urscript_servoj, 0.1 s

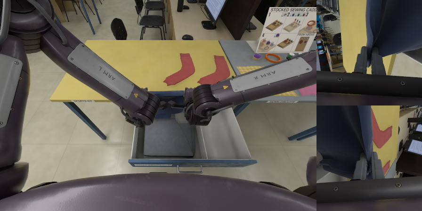R joints 110 32 -131 128 -54 -64 88, 516 -136 275, 86 -1 -50, 50 -1 86, 7. L joints 118 2 -135 121 -67 -51 122, 515 65 276, 86 -1 -50, -50 1 -86, 7. Torso joints 694. Base. Head 0 55. Camera 128 -1 739, 57 0 -82, 0 -100 0
servoj([1.9225, 0.5615, -2.2915, 2.2331, -0.9366, -1.1154, 1.5277]) # right
rq_move(238) # right
servoj([2.0519, 0.0317, -2.3552, 2.1192, -1.1741, -0.8919, 2.1301]) # left
rq_move(238) # left
set_torso([0.694])
set_base([0.000, 0.000, 0.0000])
set_head([-0.0007, 0.9614])

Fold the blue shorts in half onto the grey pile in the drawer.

servoj([1.9215, 0.5614, -2.2908, 2.2339, -0.9393, -1.1191, 1.5301]) # right
rq_move(243) # right
servoj([2.0503, 0.0294, -2.3552, 2.1193, -1.1807, -0.8956, 2.1371]) # left
rq_move(254) # left
set_base([0.000, 0.000, -0.0003])
